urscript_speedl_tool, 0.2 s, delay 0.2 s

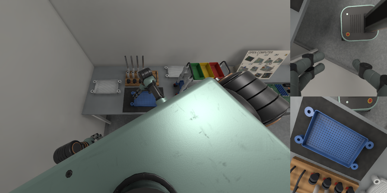R 2 718 376, 0 100 0, -86 0 -51, 126, tips 0 -102 126, 12 102 129, -12 102 129. L -278 680 -12, 12 99 11, 42 5 -91, 50, tips 0 34 145, 12 -33 146, -12 -33 146. Base. Head -31 65. Camera 918, 0 91 42, 100 0 0

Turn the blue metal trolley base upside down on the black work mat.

speedl(in_tool([0.002, 0.002, 0.021, 0.00, 0.00, 0.00]), a=5) # right
rq_move(0) # right
set_thumb([0.000, 0.000, 0.000]) # right
set_index([0.000, 0.000, 0.000]) # right
set_middle([0.000, 0.000, 0.000]) # right
speedl(in_tool([-0.005, 0.002, 0.022, 0.00, 0.00, 0.00]), a=5) # left
rq_move(154) # left
set_thumb([0.000, 0.000, 0.000]) # left
set_index([0.000, 0.000, 0.000]) # left
set_middle([0.000, 0.000, 0.000]) # left
set_base([0.000, 0.000, 0.00])
set_head([0.00, 0.00])
